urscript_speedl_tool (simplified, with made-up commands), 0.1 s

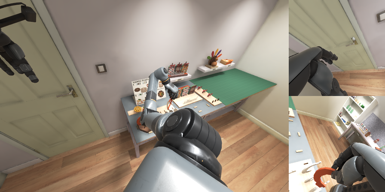R 222 510 583, 2 100 -1, 86 -2 -51, 0, tips 17 39 123, 24 55 124, 6 54 124, -13 42 56. L -390 153 294, 0 100 0, 81 0 -59, 96, tips 17 13 122, 29 -106 123, 6 -107 125, -18 -107 121. Camera 813, 0 65 76, 100 0 0

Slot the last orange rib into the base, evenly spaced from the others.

right: speedl(in_tool([-0.191, -0.150, 0.103, -0.02, -0.03, 0.88]), a=5)
right: rq_move(255)
right: set_thumb([0.000, 0.000, 0.000])
right: set_index([0.000, 0.000, 0.000])
right: set_middle([0.000, 0.000, 0.000])
right: set_ring([0.000, 0.000, 0.000])
left: speedl(in_tool([0.001, 0.000, 0.000, 0.00, 0.00, 0.00]), a=5)
left: rq_move(0)
left: set_thumb([0.000, 0.000, 0.000])
left: set_index([0.000, 0.000, 0.000])
left: set_middle([0.000, 0.000, 0.000])
left: set_ring([0.000, 0.000, 0.000])
